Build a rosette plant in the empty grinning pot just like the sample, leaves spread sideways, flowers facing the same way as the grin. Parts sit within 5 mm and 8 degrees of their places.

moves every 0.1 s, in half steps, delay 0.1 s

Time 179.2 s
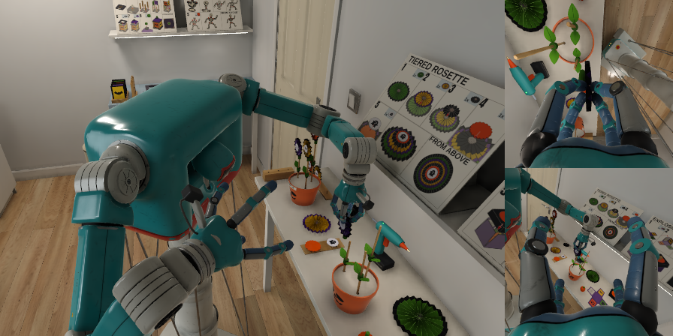C531 R502592367559507580573536442126t500427623i572500623m500572623r428500623e432648339 L567659445497600498448497415011t500512622i513500622m500487623r487500623e559616517

L506504502i490503495r511503494
L508504503i490503495r511503494
L508504503i490503495r511503494
L508504503i490503495r511503494
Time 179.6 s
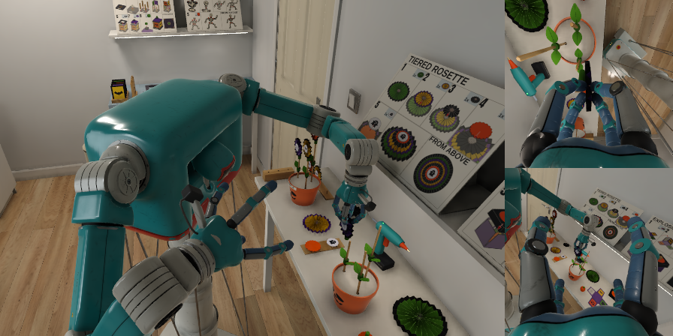C531 R502592367559507580573536442126t500427623i572500623m500572623r428500623e432648339 L569660446497600498448497415011t500512622i513500622m500487623r487500623e559616517

L506504502i490503495r511503494
L506504502i490503495r511503494
L506504502i490503496r511503494
L506504502i490503496r511503494
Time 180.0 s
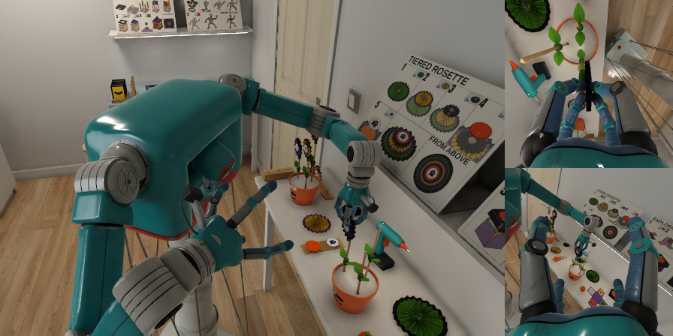C531 R502592367559507580573536442126t500427623i572500623m500572623r428500623e432648339 L571662446497600499448497415011t500512622i513500622m500487623r487500623e559617517

L505506503i491503495r511503494
L502508504i490503495r511503494
L501508503i491503495r511503494
L499506502i491503495r511503494
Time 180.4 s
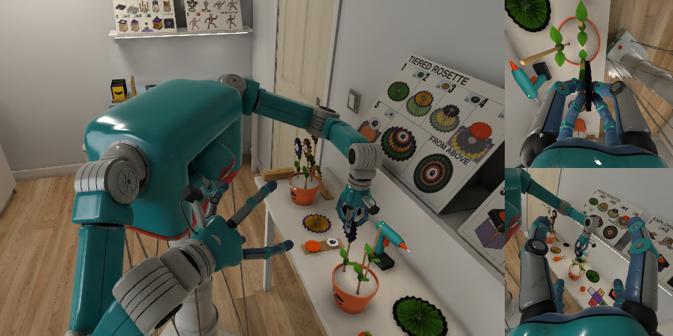C531 R502592367559507580573536442126t500427623i572500623m500572623r428500623e432648339 L572664446497600498448497415011t500512622i513500622m500487623r487500623e559617518

L499506502i491503495r511503494
Li491503496r511503494
L497500501i491503496r511503494
Li491503496r511503494
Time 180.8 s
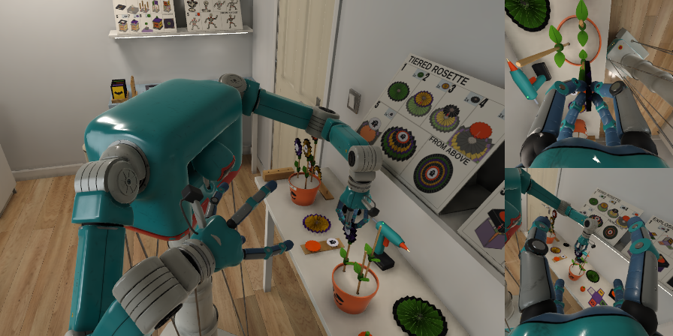C531 R502592367559507580573536442126t500427623i572500623m500572623r428500623e432648339 L572665446497600498448497415011t500512622i513500622m500487623r487500623e559618518

Li490503495r511503494
L499500502i490503495r511503494
L502508501502500504500i490503495r511503494
L503516499503500507500i491503496r511503494
L503516499500502507500i491503496r511503494
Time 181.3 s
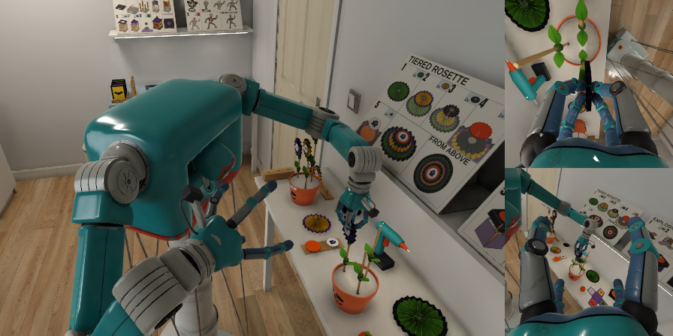C531 R502592367559507580573536442126t500427623i572500623m500572623r428500623e432648339 L572667446495600499448497415011t500512622i513500622m500487623r487500623e558619517

L502514501498502511500i491503496r511503494
L503508502496500514500i490503495r511503494
L502504501496500514500i490503495r511503494
L500498500497500508500i491503495r511503494
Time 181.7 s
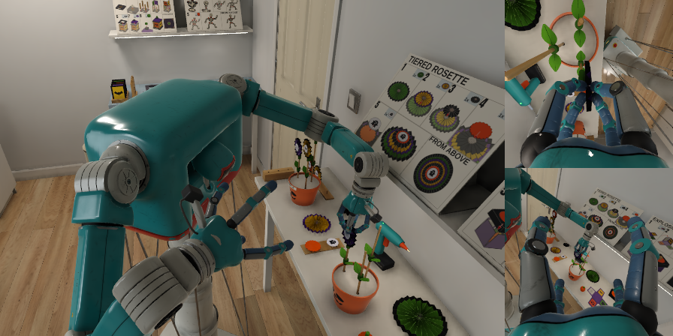C531 R502592367559507580573536442126t500427623i572500623m500572623r428500623e432648339 L573670446487599498448491415011t500512622i513500622m500487623r487500623e558620517

L499496502500500504500i491503496r511503494
L499494502i491503496r511503494
L497492501t500493497i491504496r511503494
L498494499i491504496r511503494
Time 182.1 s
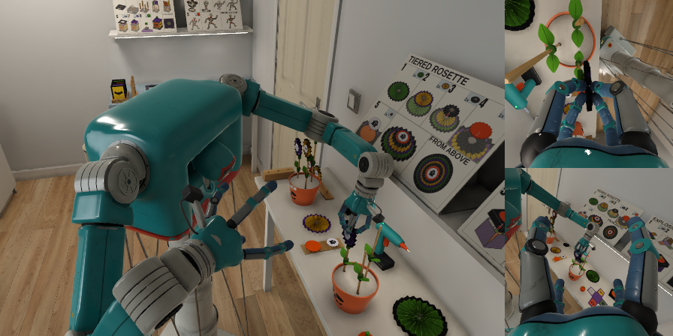C531 R502592367559507580573536442126t500427623i572500623m500572623r428500623e432648339 L573669447484599497448489415012t500512623i513500622m500487623r487500623e558620516

L497500501499500497500i491504496r511504494
L497504501t500492496i491504496r511504494
L499504502502500497500i491504496r511504494
L497502501502500494500i491504496r511504494
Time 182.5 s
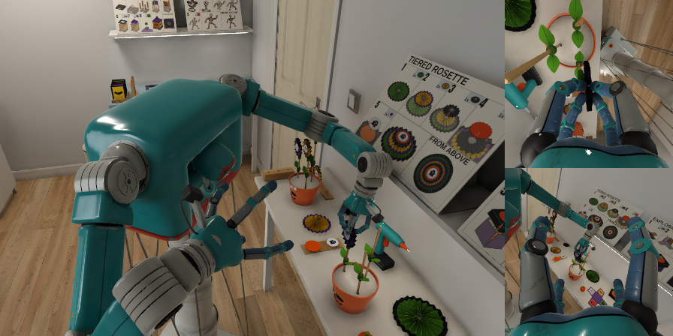C531 R502592367559507580573536442126t500427623i572500623m500572623r428500623e432648339 L573670446485599497448490415012t500512623i513500622m500487623r487500623e558620516

L497500501503500492500i491504496r511504494
Li491504496r511504494
Li491504496r511504494
Li491504496r511504494
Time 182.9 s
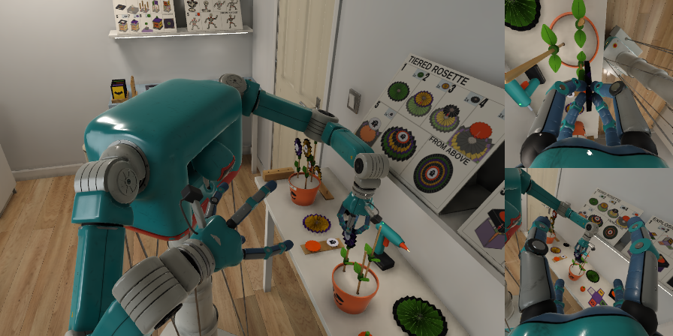C531 R502592367559507580573536442126t500427623i572500623m500572623r428500623e432648339 L573670446489599499447493415011t500512623i513500622m500487623r487500623e558620517

Li491504496r511504494
Lt500495497i493503497m500507497r508503496
Lt500498499i498501499m500502499r502501499
Lt500501500i501500500m500499500r499500500
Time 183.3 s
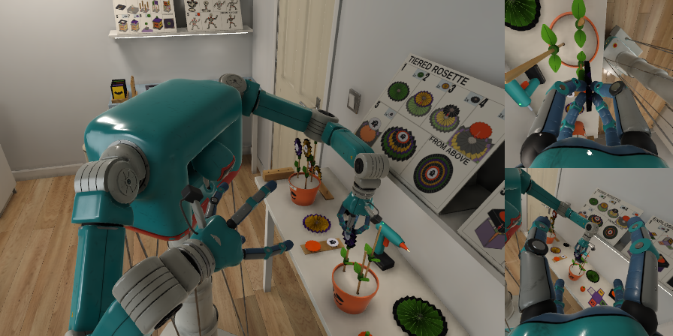C531 R502592367559507580573536442126t500427623i572500623m500572623r428500623e432648339 L573670446489599499447493415012t500512623i513500623m500487623r487500623e558620517

Lt500502500i502500500m500498500r498500500
Lt500503500i503500500m500497500r497500500
Lt500505500i505500500m500495500r496500500
Lt500507500i508500500m500493500r493500500
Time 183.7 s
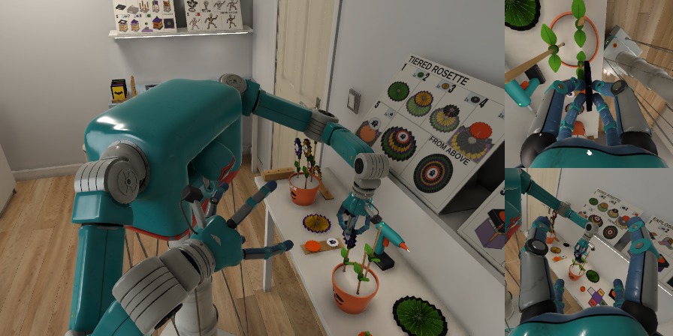C531 R502592367559507580573536442126t500427623i572500623m500572623r428500623e432648339 L573670446489599499447493415017t500515623i516500623m500485623r484500623e558620517

Lt500505500i505500500r495500500
Lm500497500
hold
hold
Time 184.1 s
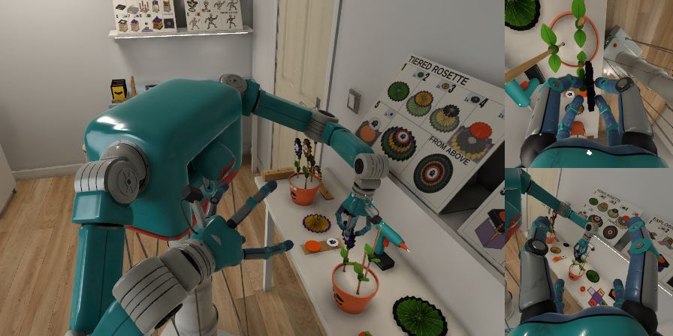C531 R502592367559507580573536442126t500427623i572500623m500572623r428500623e432648339 L573670446489599499447493415029t500521623i521500623m500479623r479500623e558620517

hold
L497476501t500503500i503500500m500497500r497500500
L493454500499500497500
L473444502497504493500
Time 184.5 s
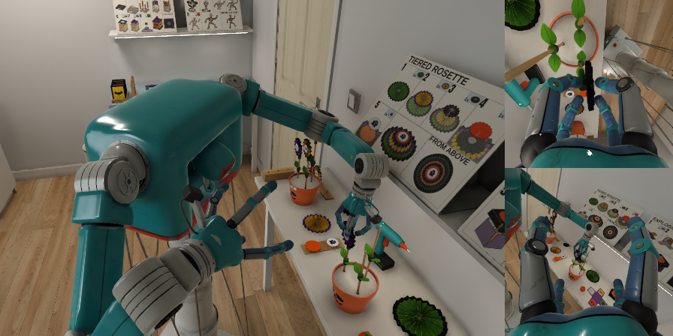C531 R502592367559507580573536442126t500427623i572500623m500572623r428500623e432648339 L573669446489599499447493415030t500522623i522500623m500479623r478500623e558620517

L448448507498510489500
L423470520496516483500
L408496532497520479500e497520541
L414516549495522478500
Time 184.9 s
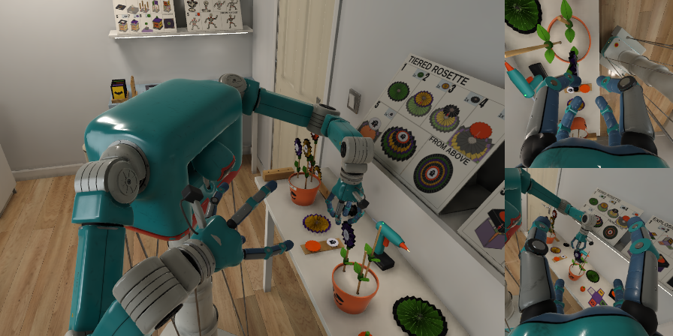C531 R502592367559507580573536442126t500427623i572500623m500572623r428500623e432648339 L561660449499600497440497420035t500524623i524500623m500476623r476500623e559618523

L427526565493524477500
L453530581493522477500
L478530593493518481500
L504526598493512486500
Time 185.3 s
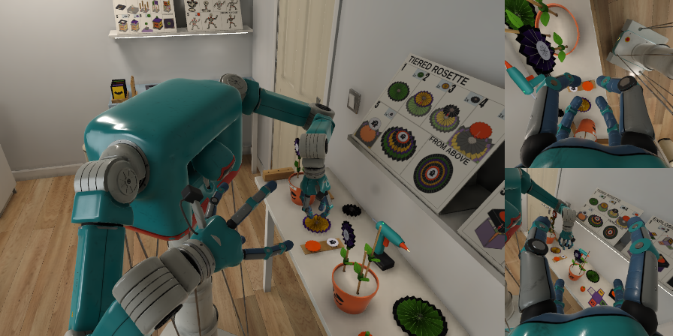C531 R502592367559507580573536442126t500427623i572500623m500572623r428500623e432648339 L548665464516598491428505431035t500524623i524500623m500476623r476500623e557622542

L520524598495510490500
L533520597497506493500
L542516594496504495500
L548514592
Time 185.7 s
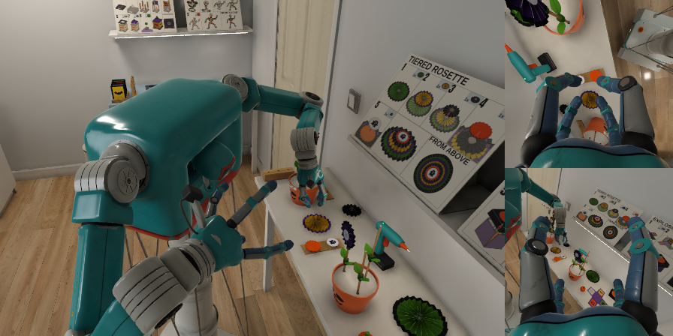C531 R502592367559507580573536442126t500427623i572500623m500572623r428500623e432648339 L552670482522597486424507435035t500524623i524500623m500476623r476500623e552620561

L549512591498500499500
L552508590498498499500
L553506588498498499500
L554506589499496502500
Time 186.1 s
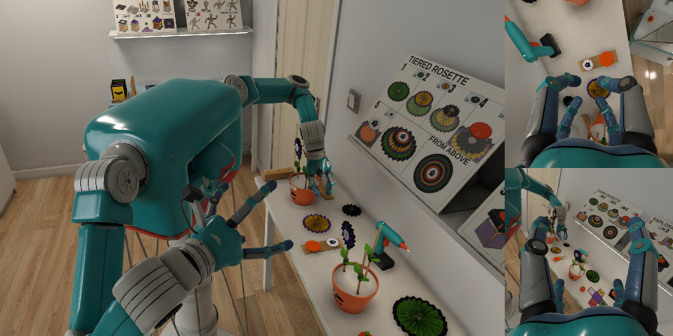C531 R502592367559507580573536442126t500427623i572500623m500572623r428500623e432648339 L563673501523596484424507435035t500524623i524500623m500476623r476500623e541610581

L554506589499494502500
L554504589501494503500
L552502590500494504500
L550502589500494504500
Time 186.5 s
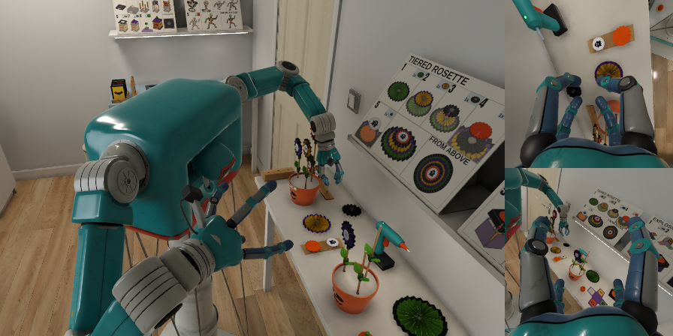C531 R502592367559507580573536442126t500427623i572500623m500572623r428500623e432648339 L575675521522596484426506433035t500524623i524500623m500476623r476500623e532600590

L549502591501494506500
L547504594502492508500
L544502595502490508500
L538502596502490508500
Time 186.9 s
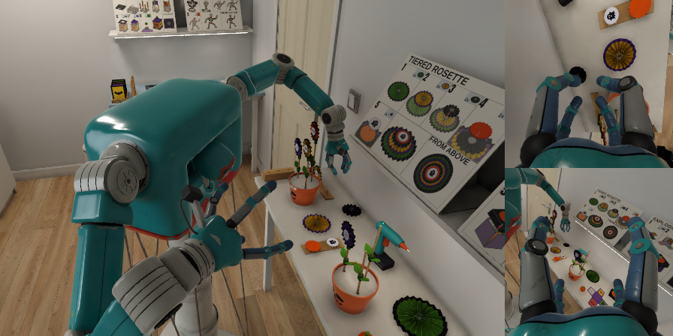C531 R502592367559507580573536442126t500427623i572500623m500572623r428500623e432648339 L587676543517597485430502428035t500524623i524500623m500476623r476500623e527595594

L532502599503490507500
L526504600503490509500
L520506603505488510500
L507510600505488510500
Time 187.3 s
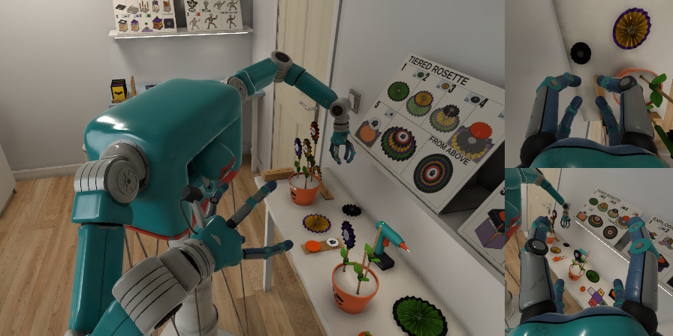C531 R502592367559507580573536442126t500427623i572500623m500572623r428500623e432648339 L594678564512599488436499423035t500524623i524500623m500476623r476500623e526595595

L496514602505488510500
L481520597507488512500
L468528591507488512500
L457540582508488510500
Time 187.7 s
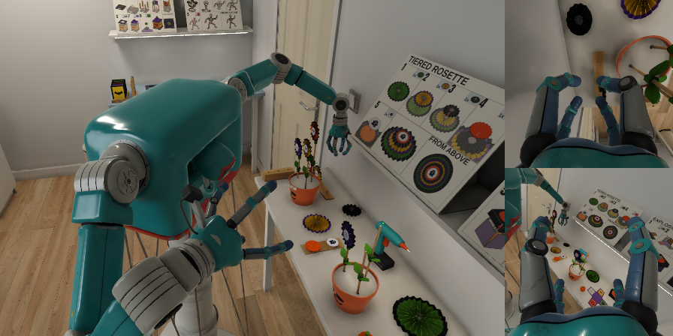C531 R502592367559507580573536442126t500427623i572500623m500572623r428500623e432648339 L592682585504600493443497418035t500524623i524500623m500476623r476500623e525596596

L451550569506490509500
L454562549506494506500
L461566532504496505500
L474556519
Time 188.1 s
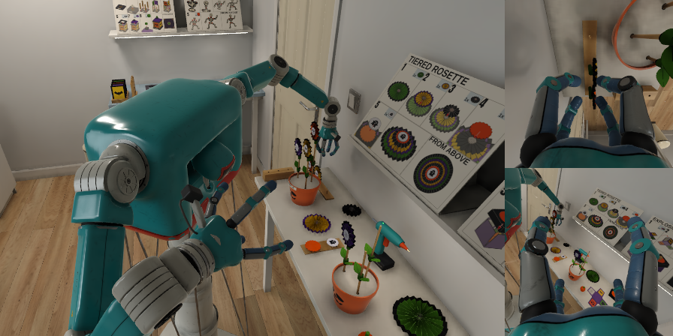C531 R502592367559507580573536442126t500427623i572500623m500572623r428500623e432648339 L582694598499600498449497414035t500524623i524500623m500476623r476500623e523601597

L485538509502498501500
L492520505
hold
hold
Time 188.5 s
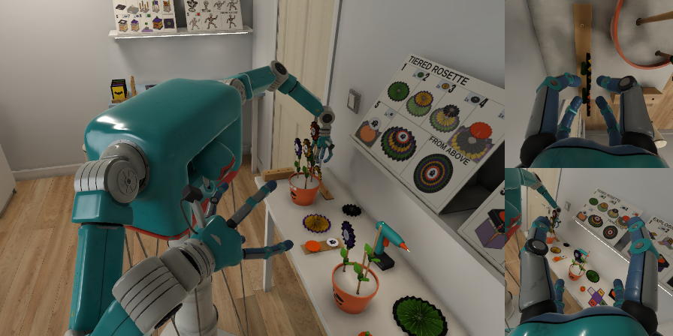C531 R502592367559507580573536442126t500427623i572500623m500572623r428500623e432648339 L579701600498600498450497413035t500524623i524500623m500476623r476500623e523604597

hold
hold
hold
L500496500
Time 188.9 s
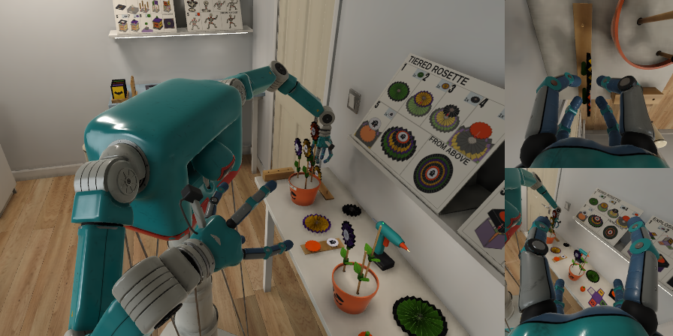C531 R502592367559507580573536442126t500427623i572500623m500572623r428500623e432648339 L579701600498600499450498413035t500524623i524500623m500476623r476500623e523604597

hold
hold
hold
hold
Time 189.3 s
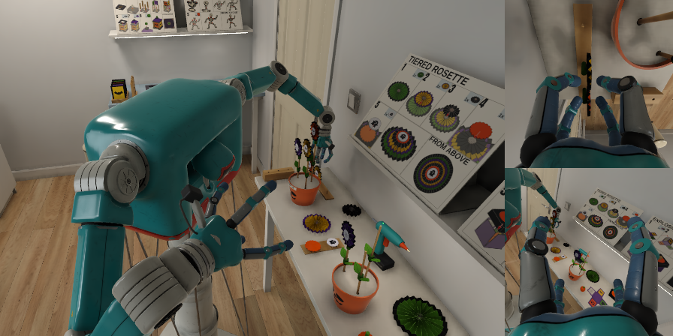C531 R502592367559507580573536442126t500427623i572500623m500572623r428500623e432648339 L580701600498600499450498413035t500524623i524500623m500476623r476500623e523604597

hold
hold
L496514500500500496500t500499500i499500500m500502500r502500500
L494528498502500494500t500495498i494500498m500507497r507500497
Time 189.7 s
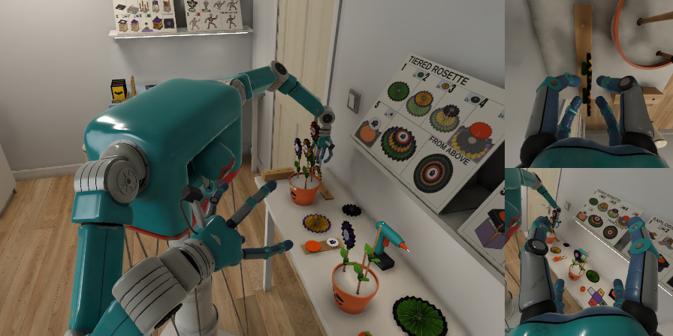C531 R502592367559507580573536442126t500427623i572500623m500572623r428500623e432648339 L580701600498600499450498413035t500524623i524500623m500476623r476500623e522604597

L494534498500500496500t500499500i499500500m500501500r501500500
L497532501t500497499i495500499m500505499r505500499
L497530501t500500501i500500501m500499501r499500501
L498528499t500499500i498500500m500502500r502500500
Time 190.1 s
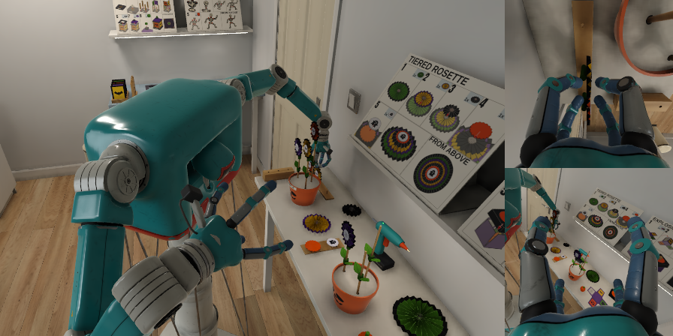C531 R502592367559507580573536442126t500427623i572500623m500572623r428500623e432648339 L579709600501600499450500413027t500521622i520500622m500480622r480500622e523609596

L500526500t500500501i501500501m500498501r498500501
L500522500
hold
L498502499
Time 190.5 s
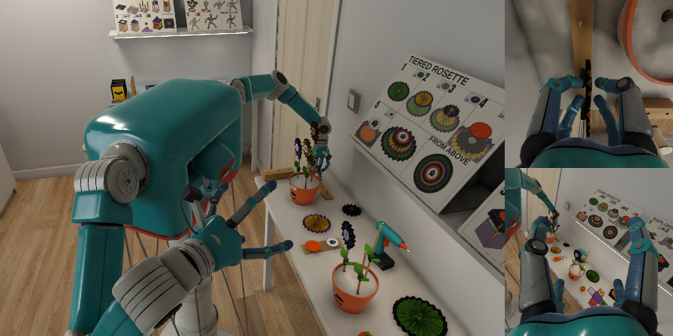C531 R502592367559507580573536442126t500427623i572500623m500572623r428500623e432648339 L579714600501600499450500413028t500521623i521500623m500479623r479500623e523613595

hold
hold
hold
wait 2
L501500503t500495500i496500500m500504500r504500500
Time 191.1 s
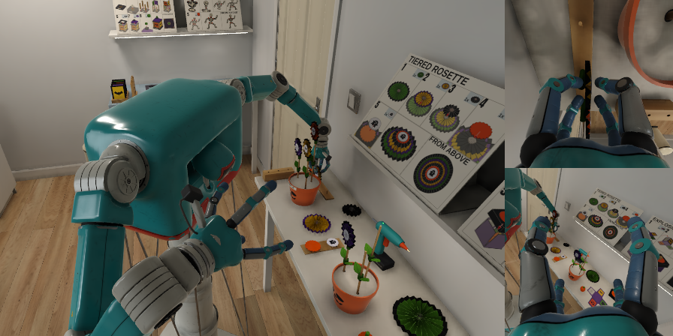C531 R502592367559507580573536442126t500427623i572500623m500572623r428500623e432648339 L579715600501600499450500413028t500521623i521500623m500479623r479500623e523613595

L501502503
Lt500495500i496500500m500505500r505500500
Lt500495500i495500500m500505500r505500500
L500498500t500495500m500505500r505500500
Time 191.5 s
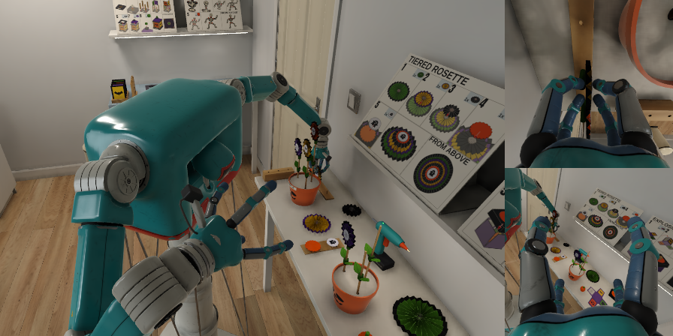C531 R502592367559507580573536442126t500427623i572500623m500572623r428500623e432648339 L579715600501600499450500413019t500516623i517500623m500483623r483500623e524614595

Lt500495500i495500500m500505500r505500500
Lt500500499i500500499m500501500r505500500
Lt500497498i496500498m500504498r504500498
Lt500493496i491500495m500509495r508500495
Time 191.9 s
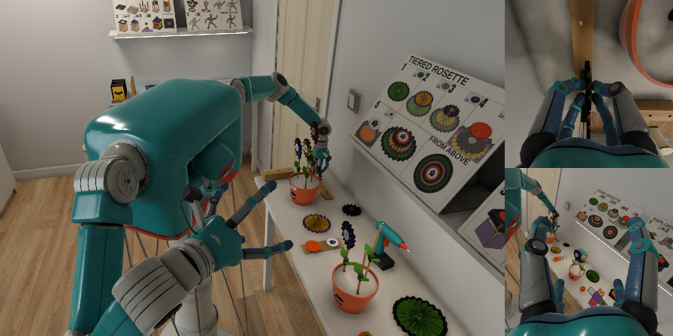C531 R502592367559507580573536442126t500427623i572500623m500572623r428500623e432648339 L579715600501600499450500413015t500513624i515500623m500485624r487500624e524614595

Lt500491496i487500494m500513494r511500494
Lm500512494
Li489500495
L500496500r510500494
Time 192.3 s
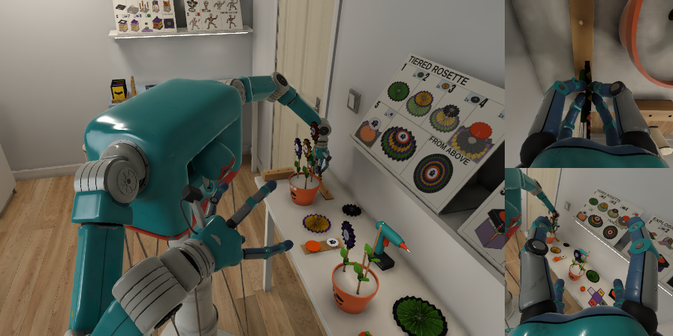C531 R502592367559507580573536442126t500427623i572500623m500572623r428500623e432648339 L579715600501600499450500413011t500512623i513500622m500487623r487500623e524614595

L498484499
L497468501
L497458501
L497456501
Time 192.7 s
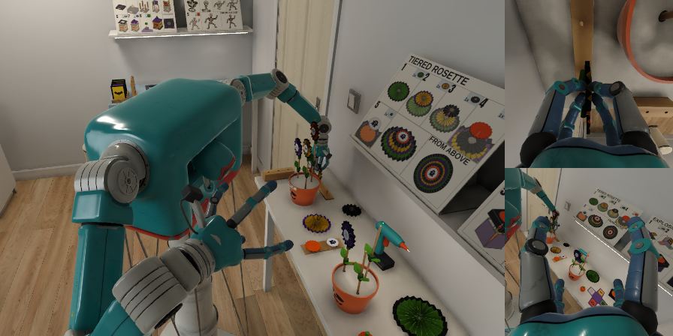C531 R502592367559507580573536442126t500427623i572500623m500572623r428500623e432648339 L579711600501600499450500413011t500512623i513500622m500487623r487500622e523612596

L497460501
L499470502
L500484500
hold
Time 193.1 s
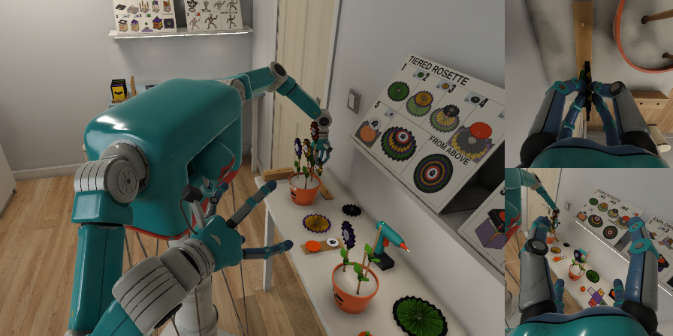C531 R502592367559507580573536442126t500427623i572500623m500572623r428500623e432648339 L579704600501600499450500413011t500512623i513500622m500487623r487500622e522605598

L498496499
hold
hold
L505478496503502499500
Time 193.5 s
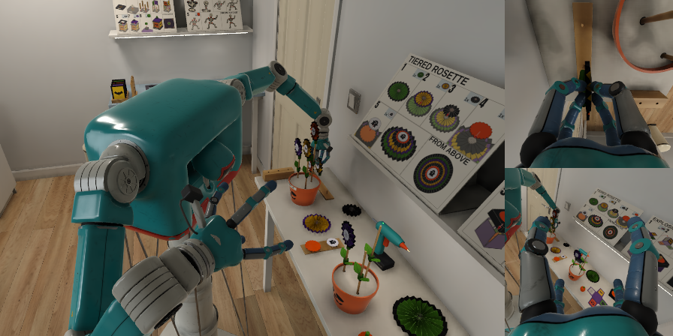C531 R502592367559507580573536442126t500427623i572500623m500572623r428500623e432648339 L579704600501600499450500413011t500512623i513500622m500487623r487500622e522604598

L513454491506506502500
L520428484508512503500
L521412478507514504500
L522402476507516504500
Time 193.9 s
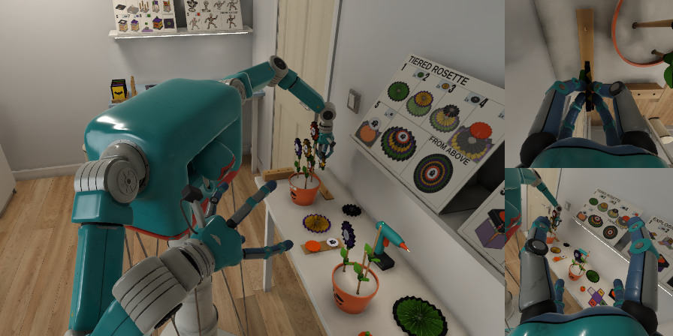C531 R502592367559507580573536442126t500427623i572500623m500572623r428500623e432648339 L582693598500600503445503417011t500512623i513500622m500487623r487500622e522599598

L521398475507516504500
L517398473505516503500
L514398471503514502500
L511398472503514502500
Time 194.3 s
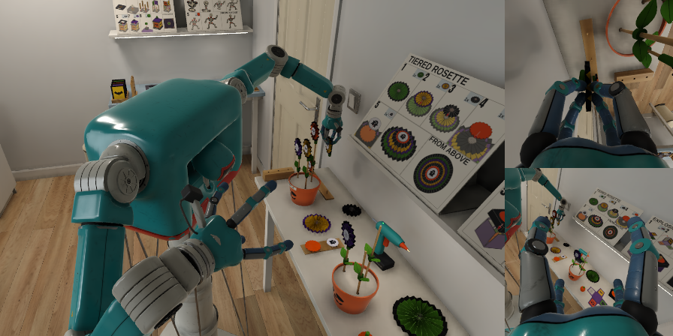C531 R502592367559507580573536442126t500427623i572500623m500572623r428500623e432648339 L586672592498600508435505424011t500512623i513500622m500487623r487500622e522589597

L509396470501514503500
L505398470499514502500
L500398467497514501500
L498398463496514500500
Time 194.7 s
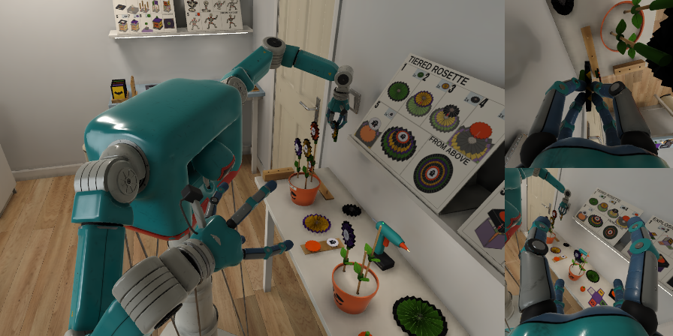C531 R502592367559507580573536442126t500427623i572500623m500572623r428500623e432648339 L588650586498600509428505431011t500512623i513500622m500487623r487500622e520581596

L495400459493512500500
L490404456491512499500
L487408454491510499500
L481410448488508500500
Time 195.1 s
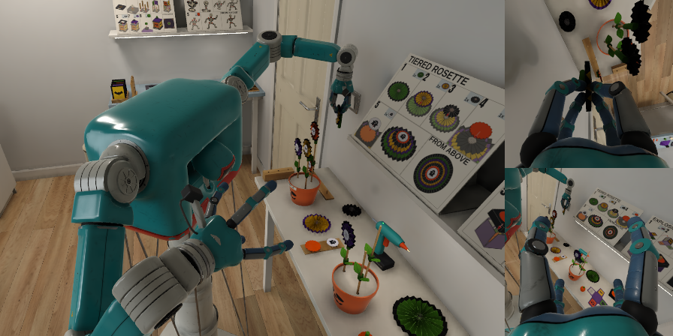C531 R502592367559507580573536442126t500427623i572500623m500572623r428500623e432648339 L586627575500600503421502439011t500512623i513500622m500487623r487500622e517574596

L478416441487508499500
L474422433485506497500
L470430428482504498500
L465440421482502498500
